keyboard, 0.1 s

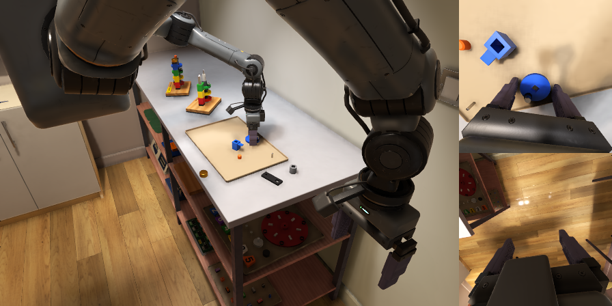R 201 427 328, 0 100 0, 43 0 -90, 94. L 72 669 1080, 0 100 0, 0 0 100, 69. Base. Camera 686, -2 57 82, 100 3 0

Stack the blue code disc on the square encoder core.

L> x40
